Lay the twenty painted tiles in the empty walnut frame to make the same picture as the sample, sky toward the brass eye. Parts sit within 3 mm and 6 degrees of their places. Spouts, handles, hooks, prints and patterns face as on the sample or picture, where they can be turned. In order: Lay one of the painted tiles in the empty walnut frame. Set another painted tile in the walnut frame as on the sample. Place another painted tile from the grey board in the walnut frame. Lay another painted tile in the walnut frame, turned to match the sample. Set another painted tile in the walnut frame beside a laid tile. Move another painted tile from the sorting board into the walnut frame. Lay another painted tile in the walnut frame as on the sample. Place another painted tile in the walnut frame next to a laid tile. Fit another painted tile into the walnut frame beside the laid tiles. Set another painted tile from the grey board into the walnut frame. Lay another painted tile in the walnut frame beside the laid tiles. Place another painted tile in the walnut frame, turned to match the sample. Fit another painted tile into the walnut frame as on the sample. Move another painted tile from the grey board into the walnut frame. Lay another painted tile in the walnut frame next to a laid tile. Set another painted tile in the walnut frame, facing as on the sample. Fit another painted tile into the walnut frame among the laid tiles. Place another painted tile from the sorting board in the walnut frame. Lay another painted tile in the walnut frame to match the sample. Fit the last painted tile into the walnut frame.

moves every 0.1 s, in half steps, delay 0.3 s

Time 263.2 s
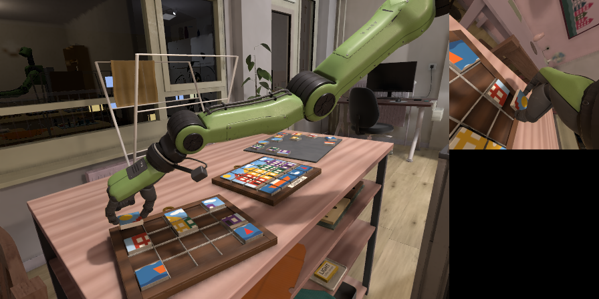C516 R447567367473591531414492450025t516519624i515573626m507545562r490543556e547510391

R502508498
R500504500
hold
R500500500
R502500500500500500500
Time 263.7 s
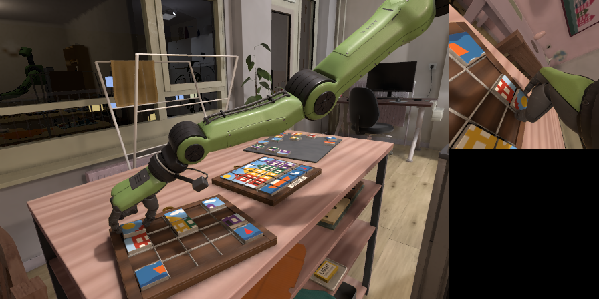C516 R447572367473591530414491450025t516519624i515574626m507545562r490543556e546509390

hold
hold
hold
hold
hold
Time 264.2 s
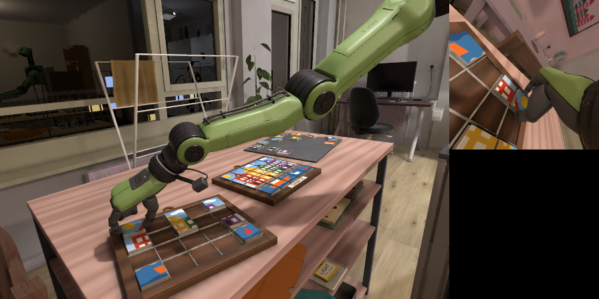C516 R447572367473591530414491450025t515519624i515574626m507545562r490543556e546510390

R502498498
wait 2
R500500500
Rt501510499i501489498
Rt500504499i500496499
Rt500499500i500501500
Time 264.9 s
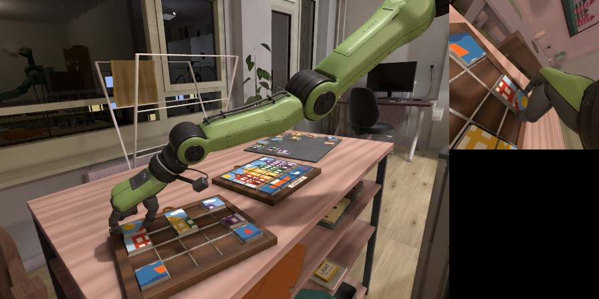C516 R447572367473592530414491450025t515519624i515574626m507545562r490543556e546510390

Rt500498500i500502500
Rt500497500i500503500
Rt500496500i500504500
Ri500505500m500499504r500498504
Ri500503500m500499506r500499505
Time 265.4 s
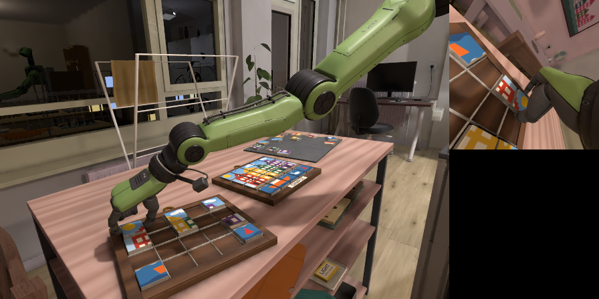C516 R447572367473592530414491450029t515516624i515576626m507545562r490543556e546510390

Rm500500506r500499505
Rm500500506r500499505
Rm499500506r500499504
Rr500499504
Rm500500502
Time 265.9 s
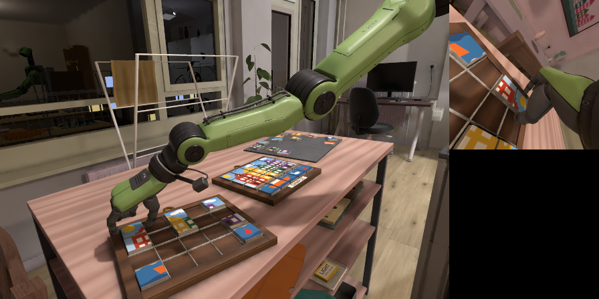C516 R447572367473592530414491450034t515513624i515580626m507544570r490541562e546510390

hold
R500492500
R500484500
R498472504500502502500
R499462514500504504500
R501466540497510510500
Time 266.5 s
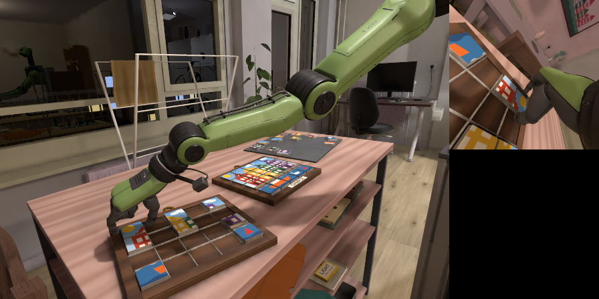C516 R447571367473591530414491450034t515513624i515580626m506544574r490540566e547510391

R503478566491514515500
R507486590487516519500
R512488603486516521500
R518490609485514519500
R524490609485512517500
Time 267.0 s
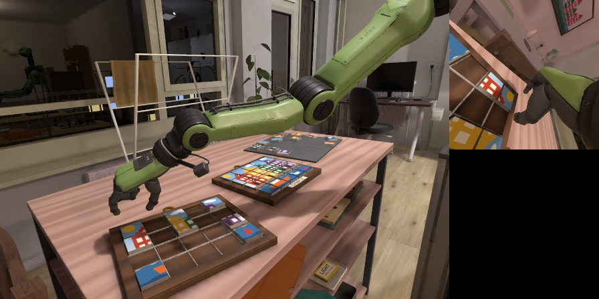C516 R447563377468590529411482457034t515513624i515581626m506544574r490540566e552516405

R526492606485510513500
R526492606485508511500
R526492606484508507500
R526494606486508503500
R524496607486506499500
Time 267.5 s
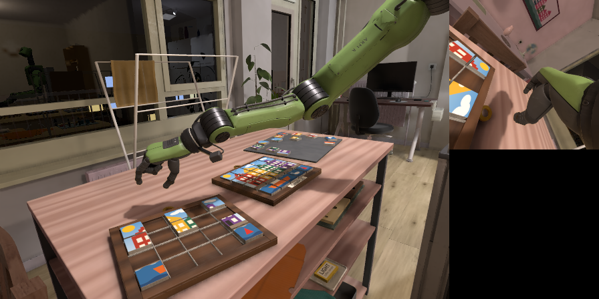C516 R452561405457588521412463471034t515513624i515581626m506544574r490540566e561514436

R522496607486506497500
R520496607485508493500
R520498607483508491500
R520500607485508489500
R522502607485510487500
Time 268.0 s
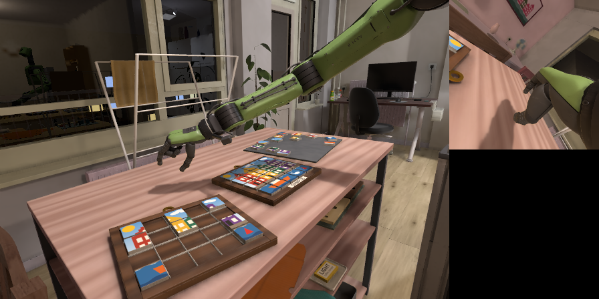C516 R458559433457589512411459482034t515513624i515581626m506544574r490540566e565496457

R526502606485512485500
R532502606485512485500
R538504602487512483500
R543504599487512483500
R549506597487514483500
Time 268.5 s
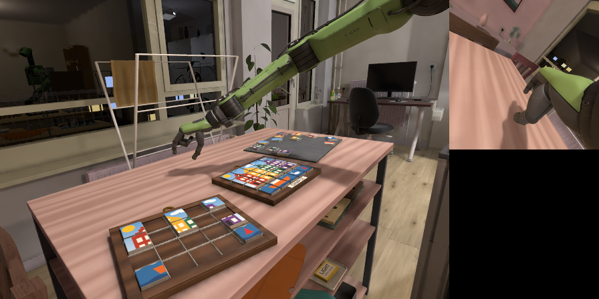C516 R464560461467595502406468495034t515513624i515581626m506544574r490540566e564482464

R555506592487514483500
R563508588489514481500
R570508583489514481500
R574506577489516483500
R580506572489516483500
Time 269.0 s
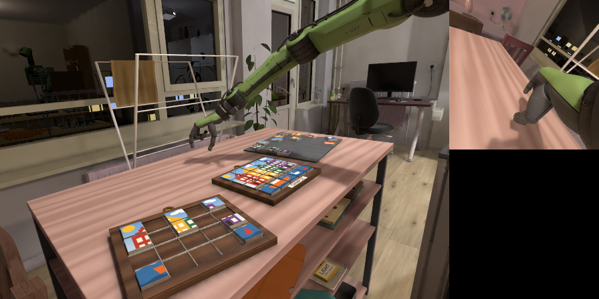C516 R480562489484598492402485511034t515513624i515581626m506544574r490540566e566478467

R581508564489514483500
R581508558489512485500
R563506543491510489500
R542504527493508490500
R521502512
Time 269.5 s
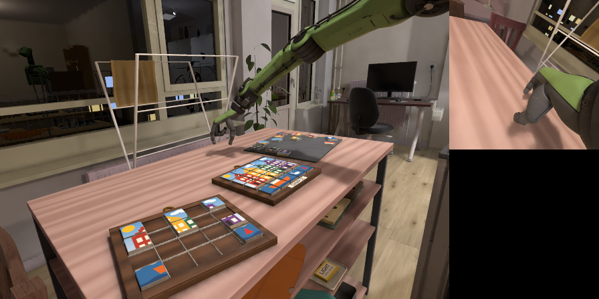C516 R499564505496599483403500523034t515513624i515581626m506544574r490540566e571478470

hold
hold
hold
R500498498
hold
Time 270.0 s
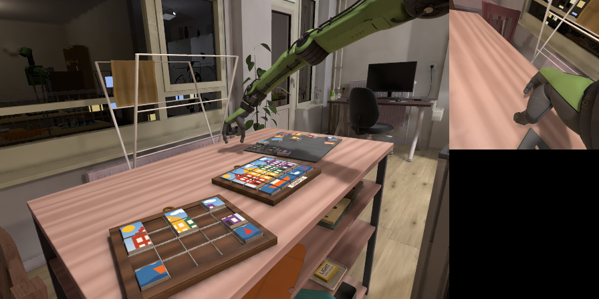C516 R507564511501598479404506528034t515513624i515581626m506544574r490540566e573479471

B500500498
B500500487
B500500471
R504500504 B500500453
B500500441
R506500504 B500500433
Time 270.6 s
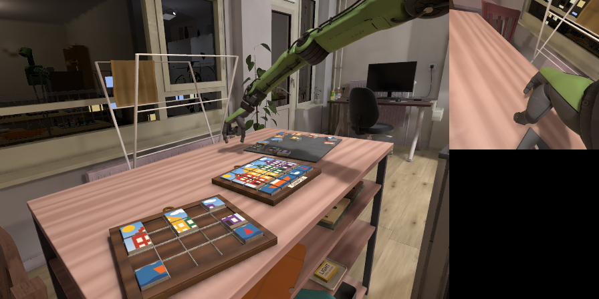C516 R511564516500598479405507531034t515513624i515581626m506544574r490540566e577479474

B500500431
B500500434
B500500442
B500500454
R498498498 B500500469
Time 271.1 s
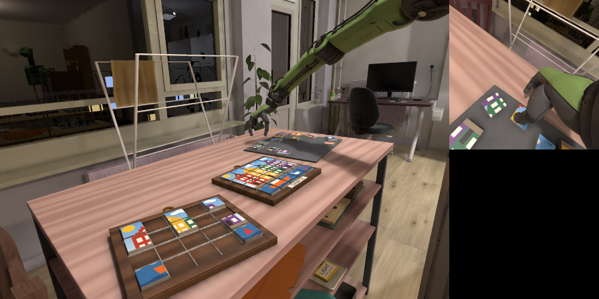C516 R548564546495598480415507553034t515513624i515581626m506544574r490540566e601479490

R496498496 B500500486
R494498496
hold
hold
hold
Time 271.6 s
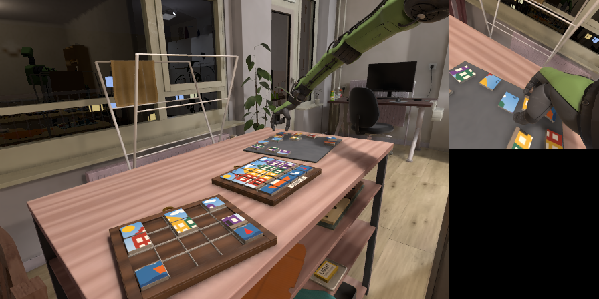C516 R565564555493598480421506561034t515513624i515581626m506544574r490540566e613479494

hold
R493504492
R485510483500498498500
R478520478502500500500
R480530477506502502500
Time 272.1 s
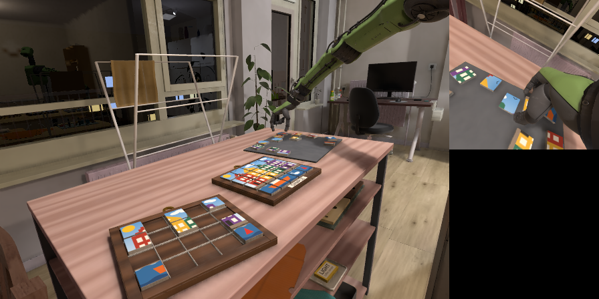C516 R565564555493598480421506561034t515513624i515581626m506544574r490540566e612479494

R489538485508504503500
R497536492510506505500
R500528496508504503500
R500518498506502502500t500504500i500496500
R500508500t500511500i500488500
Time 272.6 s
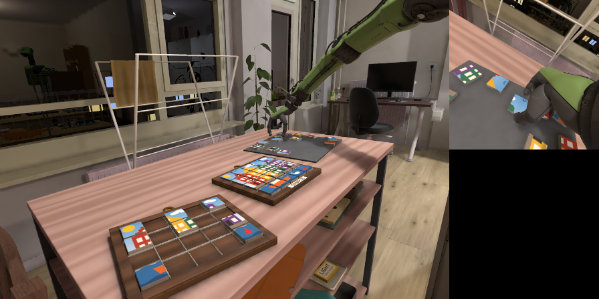C516 R560572551492598485422503562034t515513624i515581626m506544574r490540566e613481494

R500502500502500500500t500505500i500496500r500500499
Rt500499500i500499500r500499500
Rt500503499i501495499
Rt500508499i501490498m500500498r500500498
Rt500512499i501487498m500500497r500500497
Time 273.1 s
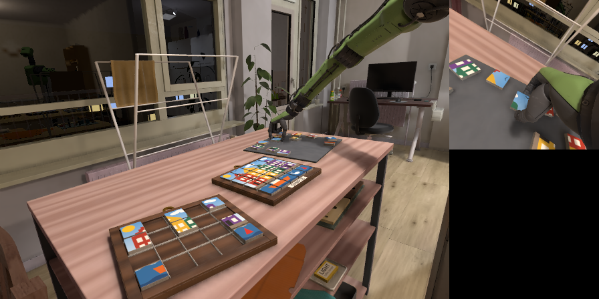C516 R560575550490599489423499563027t515518624i515576626m506544574r490540566e614483493

Rt501512498i501489498m500500497r500500497
R500490500496500500500t501512498i501489498m500500497r500500497
R498480502494498498500m500500497r500500497
R492464503492496497500m500500497r500500497
R482456499490496495500
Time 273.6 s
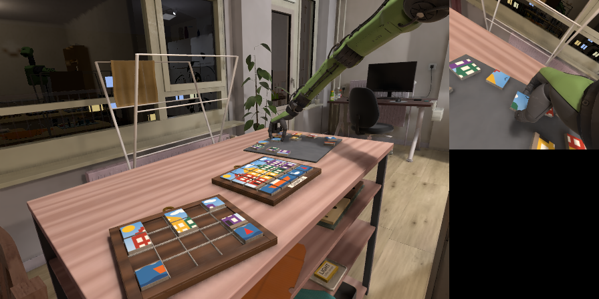C516 R560575550490599489423500563025t515518624i515573625m506544571r490540563e614482493

R458462497496502498500m500500497r500501497
R433476493506506506500
R413488486513512511500m500500497
R402490477517516515500r500501499
R401492467517518519500
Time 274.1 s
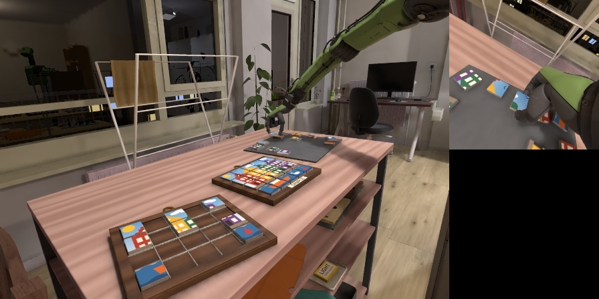C516 R554566550492598484422504563025t515519624i515573625m507544566r490541558e608476494

R409492457519520519500m500501499r500501499
R422492446517520519500
R435492439515520519500m500501499r499501499
R451494431513522517500
R462496425513522515500
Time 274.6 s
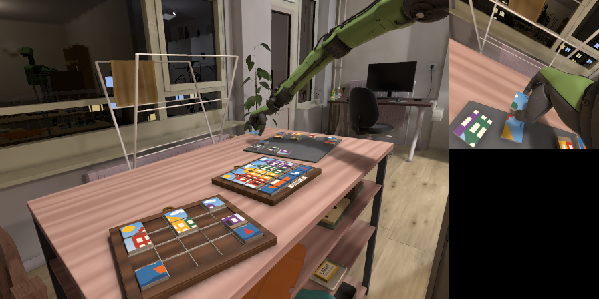C516 R527564541475597503435481574025t515519624i515573625m507545563r490542556e602473494

R474496420509524513500
R482498415507526512500
R487498409503528508500
R491500404498532504500
R491500406494534500500
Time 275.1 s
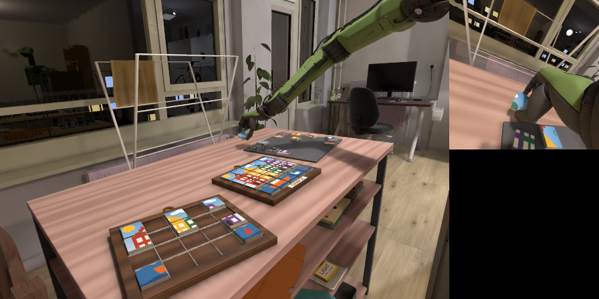C516 R518563524465592517453467582026t515519624i515573625m506545563r489543556e604482492

R487502409490536497500
R486504415485534493500
R482506419481532489500
R482504425481530489500
R483504431481526489500
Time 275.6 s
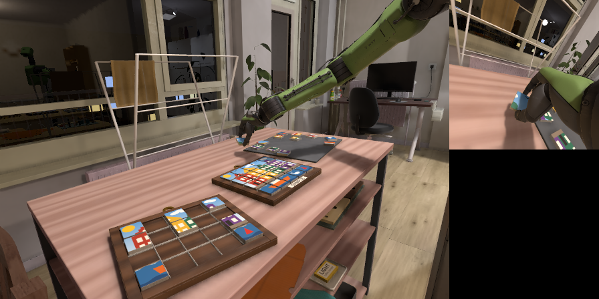C516 R514563497472594522483473595026t515519624i515573625m506545563r489543556e602506479

R488502447485518491500
R492502467489510493500
R497502484
R500500494498502498500
hold
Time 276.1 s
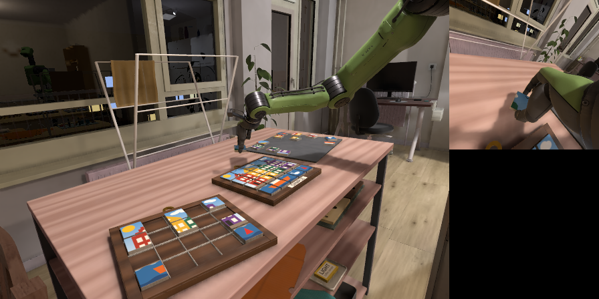C516 R511564482484598513500487599026t515519624i515573625m506545563r489543556e592516465

hold
hold
B500500507
B500500519
B500500534
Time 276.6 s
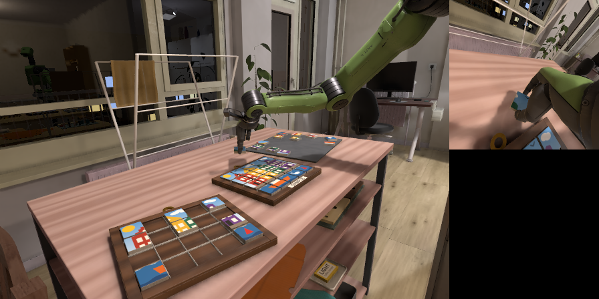C516 R511564480485598512502488599026t515519624i515573625m506545563r489543556e591517464

B500500547
R498498496 B500500558
B500500567
B500500573
B500500576
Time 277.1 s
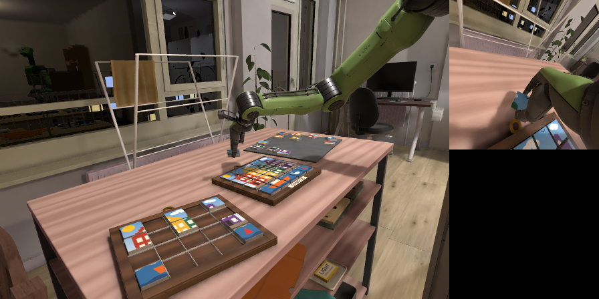C516 R499564461484598510488489599026t515519624i515573625m506545563r489543556e580517455

R500500498 B500500576
B500500574
B500500569
B500500561
B500500551
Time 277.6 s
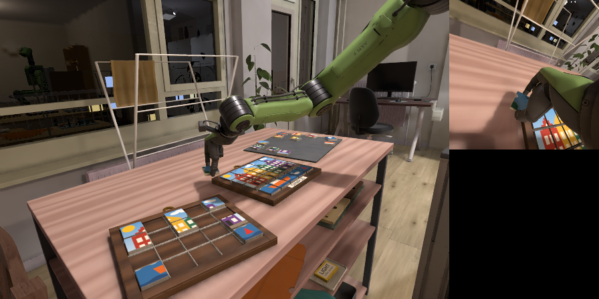C516 R483564420482598505464489593026t515519624i515573625m506545563r489543556e562517432

B500500539
R500500502 B500500526
B500500513
R500500504
hold
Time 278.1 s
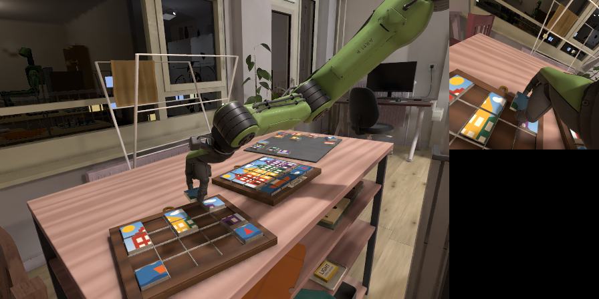C516 R478564386481598502447489584026t515519624i515573625m506545563r489543556e554517415

hold
hold
R500502502
R500506506500502500500
R501514510
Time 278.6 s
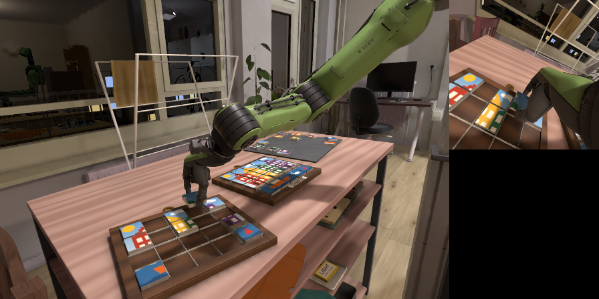C516 R478564385481598502446488583026t515519624i515573625m506545563r489543556e554517415

R503520508
R502526506498500498500
R500528502
R500522500498500498500
R500512500498500500500
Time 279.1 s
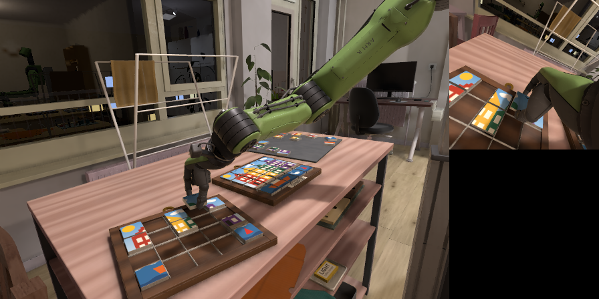C516 R478569386482598501447489584026t515519624i515573625m506545563r489543556e555518416

hold
R502502500
hold
hold
hold
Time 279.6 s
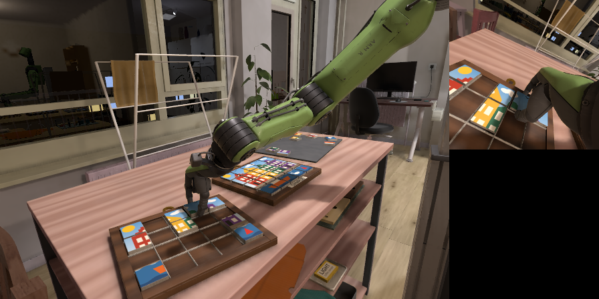C516 R478572387482598500447490584026t515519624i515573625m506545563r489543556e556518415

hold
Rt500509499i501491499
Rt500503500i500497500
Rt500499500i500501500
Rt500498500i500502500
Rt500497500i500503500
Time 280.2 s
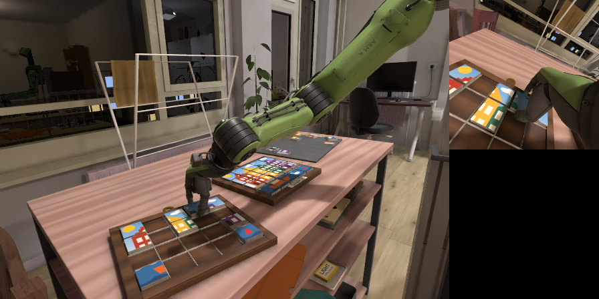C516 R478572386482598500447491584026t515518624i515574626m506545563r489543556e556518415

Rt500496500i500504500
Ri500504500m500499505r500498504
Rm500498507r501497506
Rm500498508r501498508
Rm500500506
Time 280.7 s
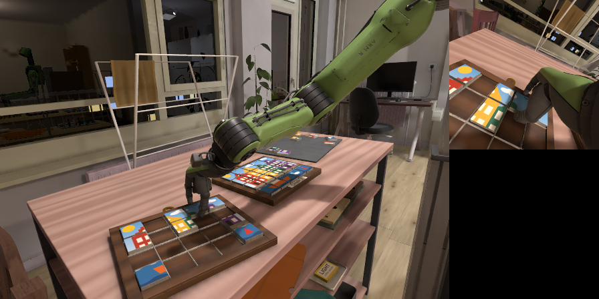C516 R478572386482598500447491584033t515514624i515578626m507545563r489543556e556518415

Rr500500504
Rm500501502
hold
Rm500500501
hold
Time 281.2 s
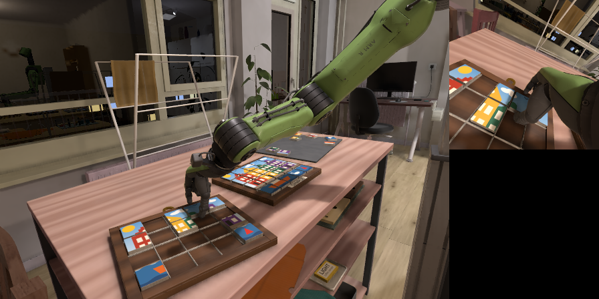C516 R478572386482598500447491584034t515513624i515580626m506544573r490540566e556518415

R500498500
R500492500
R500482500502502500500
R498470500504502502500
R492462505504506504500
R479468514502514506500
R468478524498522506500
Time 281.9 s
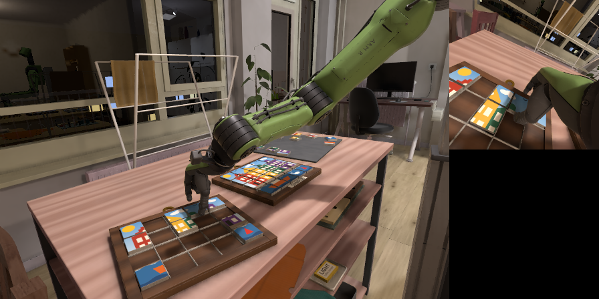C516 R478569387482598502448489584034t515513624i515580626m506544574r490540566e555518415

R458490535496530506500
R457494541494536506500
R461500545494536506500
R471502542494532506500
R482502533496524506500
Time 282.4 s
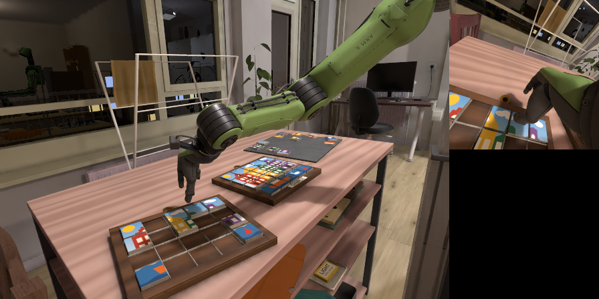C516 R469564394477597505468488594034t515513624i515580626m506544574r490540566e549514411

R492502521498514504500
R497502510500506502500
R500500504500502500500
hold
hold
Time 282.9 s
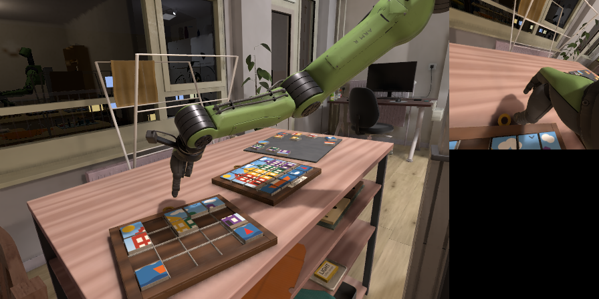C516 R465564401475597506487490599034t515513624i515580626m506544574r490540566e546511407

hold
B500500495
B500500485
R500500500 B500500472
R500500502 B500500461
B500500452
R500500502 B500500443
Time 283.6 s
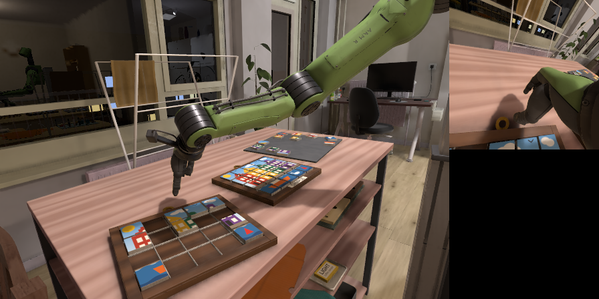C516 R466564408475597508491490599034t515513624i515580626m506544574r490540566e547511412

R500500502 B500500436
R500500502500502500500 B500500429
B500500424
B500500421
B500500419
